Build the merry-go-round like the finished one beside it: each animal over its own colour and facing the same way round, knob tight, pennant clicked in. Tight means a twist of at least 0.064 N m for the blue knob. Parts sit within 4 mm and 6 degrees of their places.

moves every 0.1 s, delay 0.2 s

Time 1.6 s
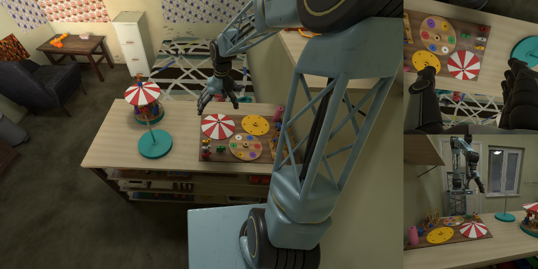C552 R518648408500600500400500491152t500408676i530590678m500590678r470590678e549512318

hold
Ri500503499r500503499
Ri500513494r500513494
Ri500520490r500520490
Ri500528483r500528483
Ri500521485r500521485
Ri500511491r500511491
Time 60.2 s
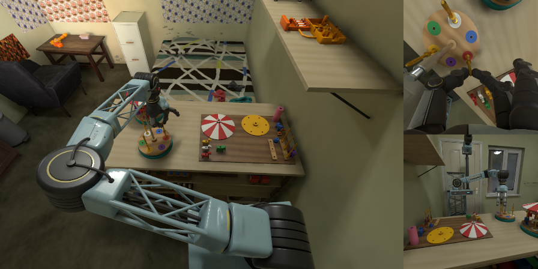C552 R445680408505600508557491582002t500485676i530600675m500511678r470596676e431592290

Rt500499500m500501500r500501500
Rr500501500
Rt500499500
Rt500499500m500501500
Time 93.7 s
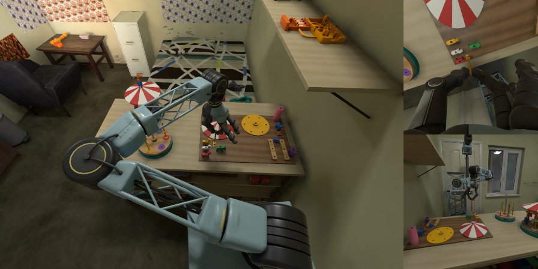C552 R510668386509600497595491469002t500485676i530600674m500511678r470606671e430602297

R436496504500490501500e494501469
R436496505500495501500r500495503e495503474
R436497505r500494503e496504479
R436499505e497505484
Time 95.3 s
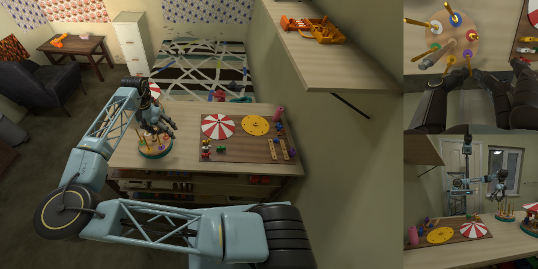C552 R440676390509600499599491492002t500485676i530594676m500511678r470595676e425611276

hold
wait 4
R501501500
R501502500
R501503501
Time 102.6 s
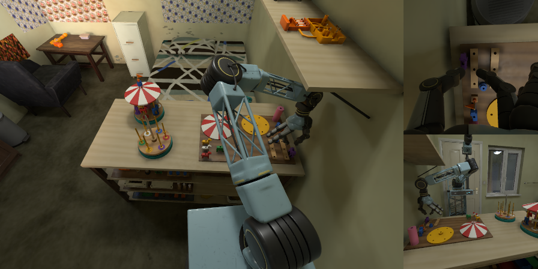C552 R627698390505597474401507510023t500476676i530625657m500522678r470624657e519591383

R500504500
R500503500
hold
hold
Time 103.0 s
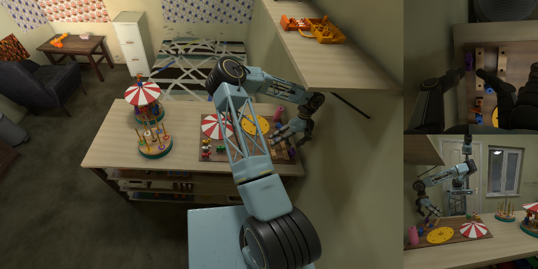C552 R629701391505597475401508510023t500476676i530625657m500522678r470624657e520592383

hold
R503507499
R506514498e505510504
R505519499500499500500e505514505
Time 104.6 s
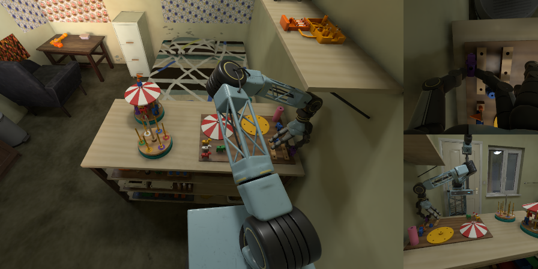C552 R627703390505597476401508511012t500481675i530615665m500517678r470614665e518593383

R444477500499523501500i500492505r500492505e460489483
R441482500499531501500i500492505r500492505e463494484
R442486500500538502500i500492505r500492505e467494484
R444488499500541502500i500492504r500491504e470493484
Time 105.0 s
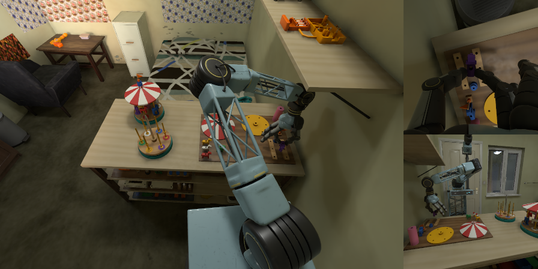C552 R605693390498597475410508542012t500481675i530605671m500517678r470604672e502588376

R445488499500542502500e470492482
R445488499500542502500e468491479
R445488499500542502500i500496501r500498501e466491476
R446488499501541502500e464490472
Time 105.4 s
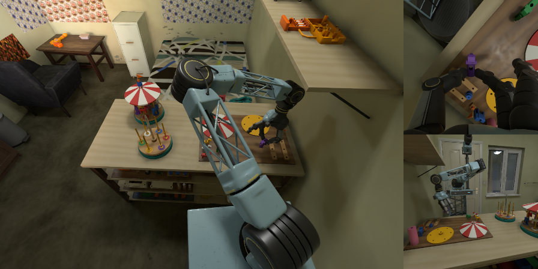C552 R581687389484597483450507587012t500481675i530597675m500517678r470595676e488585367

R447488499501540502500e462491468
R448489498501538502500e461492464
R451489499500537501500e459493460
R453489499500535501500e460496458
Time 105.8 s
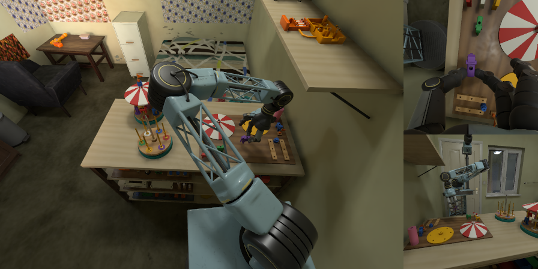C552 R558682389476597497507505600012t500481675i530594676m500517678r470594676e471581353

R454490499501534501500e460497454
R455490499501533501500e461499450
R457491498500531501500e463502449
R459491499500530500500e467505448
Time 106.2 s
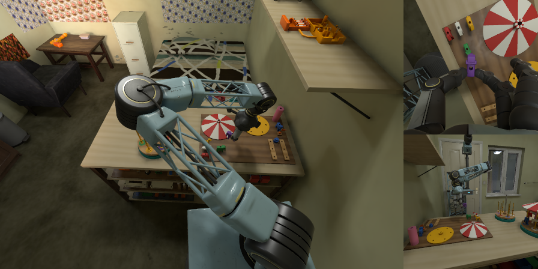C552 R538678389478597510555504583012t500481675i530594676m500517678r470594676e453580333

R460491499501529500500e469507446
R461491499501529500500e471510446
R462492499500528501500e473512447
R463493499500527501500e478514450
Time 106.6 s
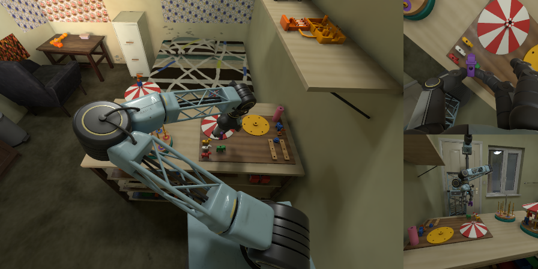C552 R521674388485597519586504552012t500481675i530594676m500517678r470594676e439583310

R463492499500526500500e480517450
R464492500500526500500e483517453
R464493500500526500500e486517456
R465493500500526500500e489518461
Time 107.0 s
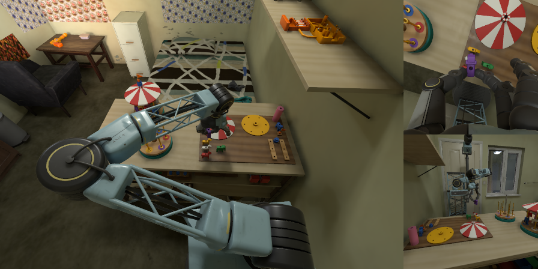C552 R505671388493597523599503514012t500481675i530594676m500517678r470594676e431590289

R464492500500526500500e490520464
R464492500501526500500e493520469
R462492500500525500500e494520473
R460492500500525500500e496518478
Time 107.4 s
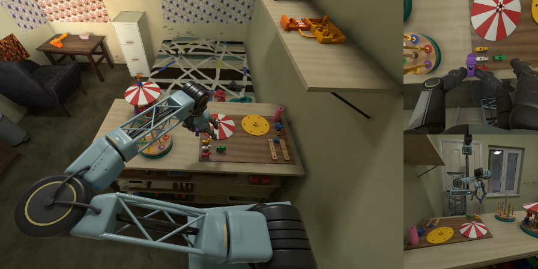C552 R490668388504597524597503476012t500481675i530594676m500517678r470594676e427599273

R458491501500524500500e496519481
R451489500500523501500e497517485
R443488500500521501500e498514487
R439489501500515500500e499509490
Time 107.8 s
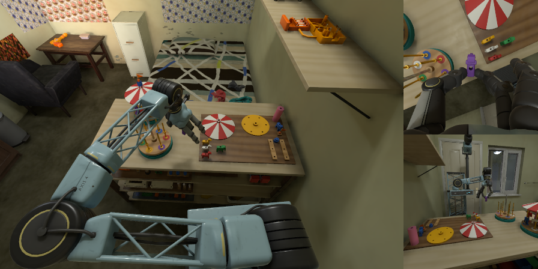C552 R471663387512597521582502443012t500481675i530594676m500517678r470594676e425607264

R439493500500509500500e500505493
R447500500e500504495
R456507500e499508497
R471516501e499509499
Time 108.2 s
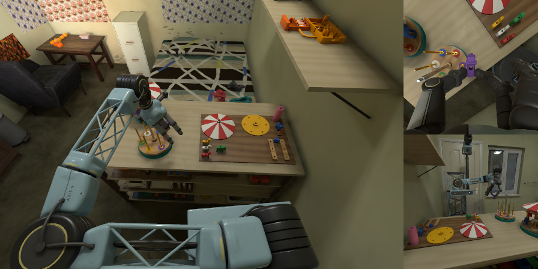C552 R446660387517597519572501430012t500481675i530594676m500517678r470594676e425610260

R485522501e499510499
R496518500e499510499
R500511500
R501506500
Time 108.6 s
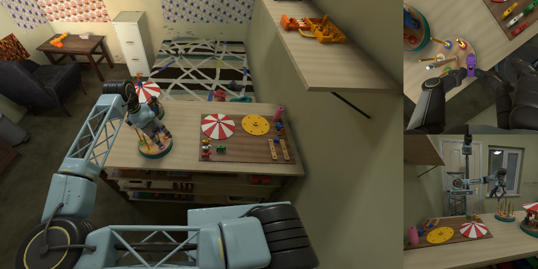C552 R438668387516597519572502431012t500481675i530594676m500517678r470594676e424616259

R501503500500500501500
R500501500
hold
hold
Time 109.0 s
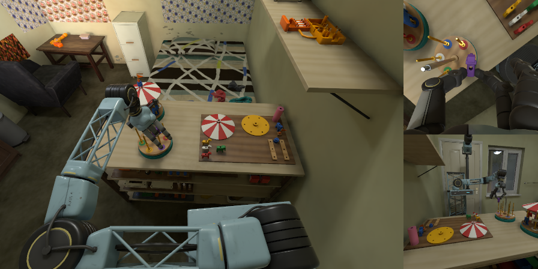C552 R438670387515597519572502431012t500481675i530594676m500517678r470594676e424617259

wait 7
R501501501
R501502502499501500500
R500503503
R500504503499501501500
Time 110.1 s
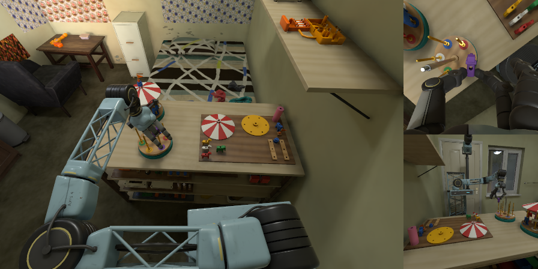C552 R438671388515597519572502430012t500481675i530594676m500517678r470594676e424617260

R500505501
R501505501
R501505500
R500505500
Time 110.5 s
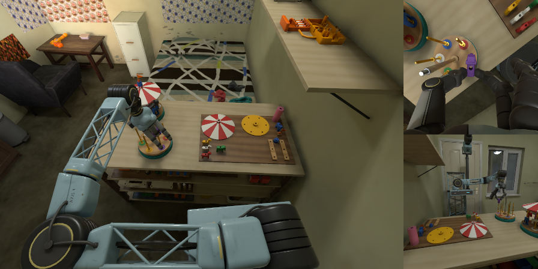C552 R438673388515597518571502430012t500481675i530594676m500517678r470594676e424617261

hold
hold
R501499500
hold
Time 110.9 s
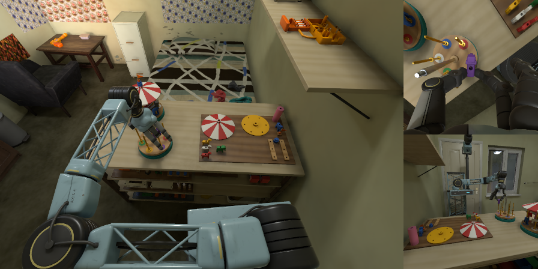C552 R438674388515597518571502430012t500481675i530594676m500517678r470594676e424617261

R501503500e500506500
R500513500e499512499
R500523500e499517497
R501529500501500500500
R502533500
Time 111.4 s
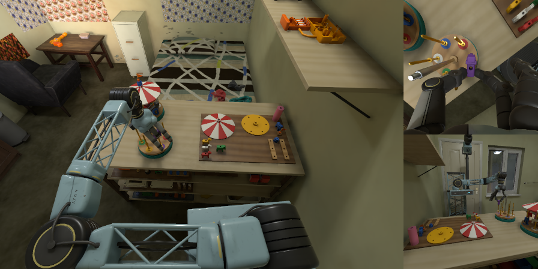C552 R438679388515597518571502430012t500481675i530594676m500517678r470594676e424622261

R500531500
R500530500
R500526500e500519499
R500520500
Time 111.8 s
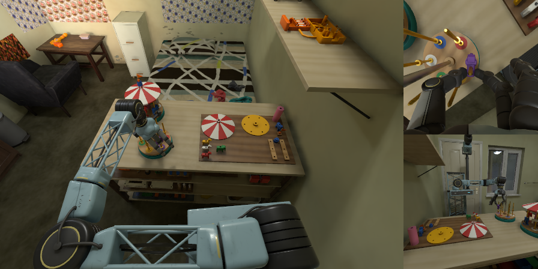C552 R438692388515597519571502430012t500481675i530594676m500517678r470594676e424627260

R501513500
R501505500t500508498m500486495
Rt500501499m500498499
Rt500499500m500501500
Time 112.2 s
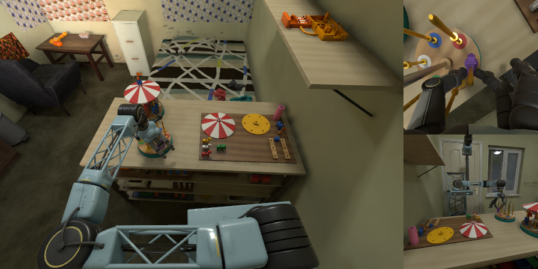C552 R438696388515597519571503430012t500481675i530594676m500517678r470594676e424629260

hold
Rt500499500
Rt500499500m500500499
Rt500496500i500504498m500504500r500504498
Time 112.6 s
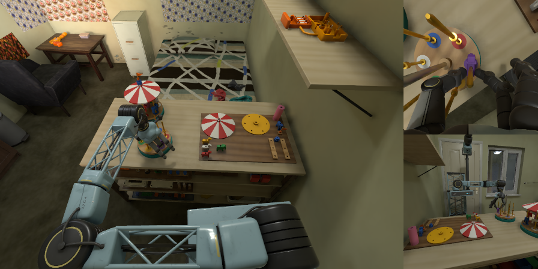C552 R438696388515597519571503430016t500479675i530594676m500519678r470594676e424629260

Rt500493500i500516492m500507500r500515492
R500500500t500494500i500520489m500506500r500520489
Rt500497500i500516490m500503500r500520488
Ri500515489r500516489
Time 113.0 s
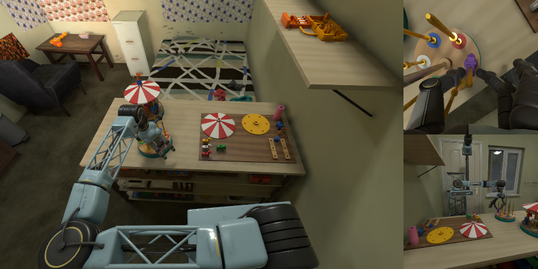C552 R438696388515597519571503430027t500474676i530607669m500524678r470607670e424629260

R500496500i500511492r500510492
R500486500i500509494r500506495
R500473500e499488499
R501459499i500501499r500504497
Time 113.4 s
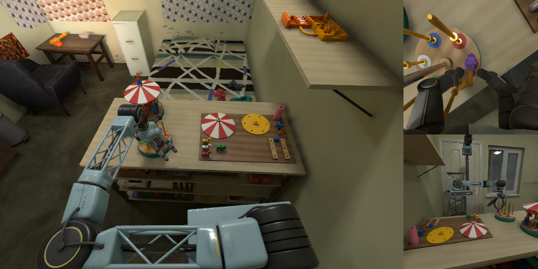C552 R438694388515597519571503430028t500473676i530623658m500525678r470622660e424627260

R501453499t500502500m500497500r500502498e501474501
R502455500500500499500m500496499e501478501
R507464500t500500501m500499500e501483502
R518475501500502500500t500501500m500499500e501485504
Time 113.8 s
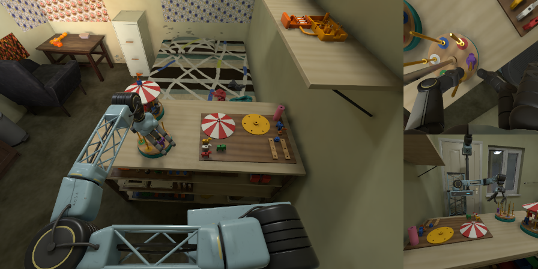C552 R438675388515597519571503430025t500474675i530621660m500523678r470623659e424617260

R533488501500506500500t500506498i500501499m500491497r500500499e500495504
R546500502501512500500t500501500i500503497m500499500r500503497e500501510
R555509502501517500500i500505496m500502501r500505496e499508514
R560517501501520500500t500499501m500504502r500505496e499513518
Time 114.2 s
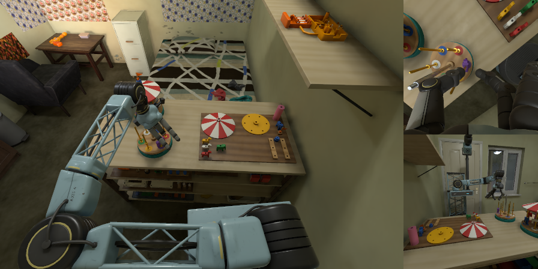C552 R451669389517597518565503424017t500477675i530620661m500518676r470620661e424614262

R560519502501521499500i500504496e499515521
R560521502500521499500i500501499e500514527
R560521502500521499500e501514530
R560521502501521499500
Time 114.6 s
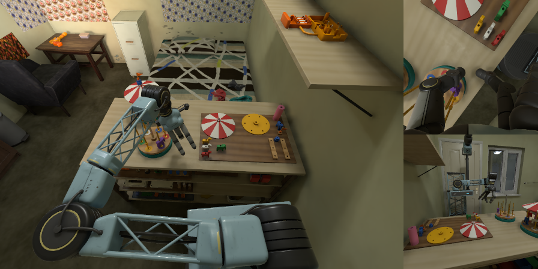C552 R477677390521597514539504408023t500476676i530625657m500522678r470624658e424620272

R559520502501521499500r500502498e503517534
R558520502501519499500e504517537
R556521502500516499500
R550519501500510499500
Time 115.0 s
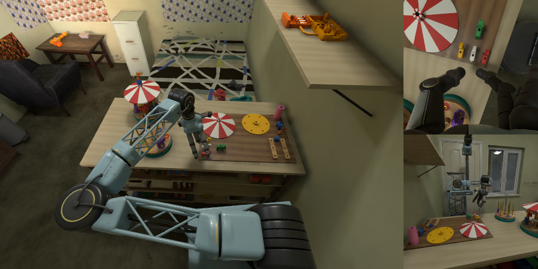C552 R502686390525596508510505401023t500476676i530625657m500522678r470623659e425626286

R542517500500505499500e508513529
R531516500e505517519
R521516500e504512513
R510512500e503508507
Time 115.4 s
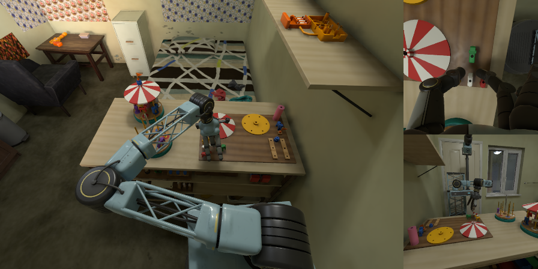C552 R520694391526596505500505400022t500476676i530625657m500522678r470623659e428631299

R503507501
R500505500
hold
R500500500
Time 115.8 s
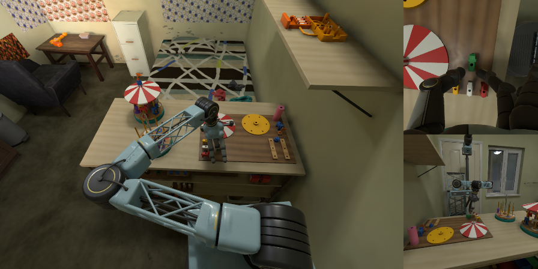C552 R523699391527596505500505400022t500476676i530625657m500522678r470623659e429633300

hold
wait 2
R501509499500501501500
R501517499
R501521499e501513500
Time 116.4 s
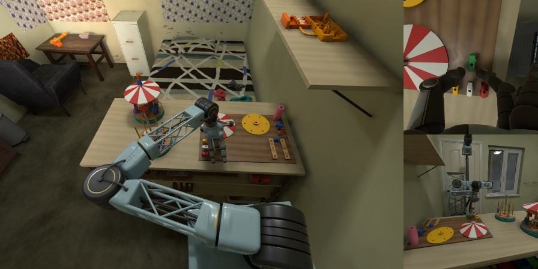C552 R523700391526596505500505400022t500476676i530625657m500522678r470623659e429633301

R500520499t500502500m500498500r500502498e501515499
R500515500t500505500m500494500
R500509500t500505500
R500504500500501501500t500505500m500494500
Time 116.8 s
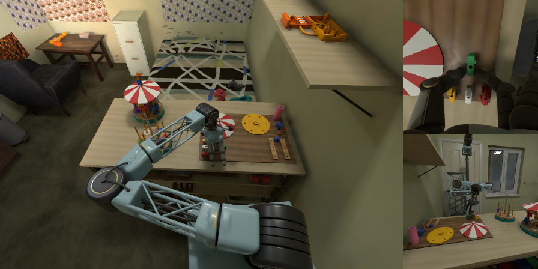C552 R523708391526596505499505400019t500477676i530625657m500520678r470622659e429638300

Rt500502499m500496498
R501500500500500500500t500507497i500496504m500488495r500499500
R500498500t500512495i500493506m500480491r500496504
R500489500t500514494i500493506m500479490r500493506
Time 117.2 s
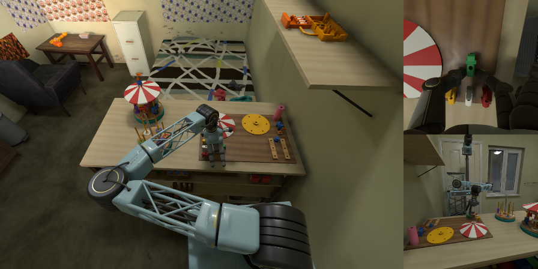C552 R523709391525597505498505400014t500480676i530624658m500517678r470621660e429638301

R498478500500498500500i500492506m500478491r500493505e499489499
R493466500500492500500i500492506r500493505e497483493
R487458501500485500500i500492506r500493505e495476487
R481455501500475500500i500492505r500493505e493471480
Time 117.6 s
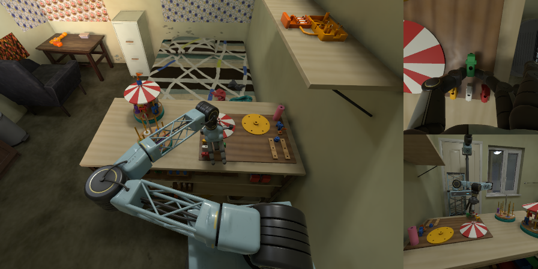C552 R522700391525597506504505400012t500481675i530614665m500516678r470612667e428633299

R477459501500466499500i500492505
R475464501500461499500i500493504m500478490r500498501e496472476
R475471501500460499500i500493504r500501499e497474477
R476475502500460499500e499472481
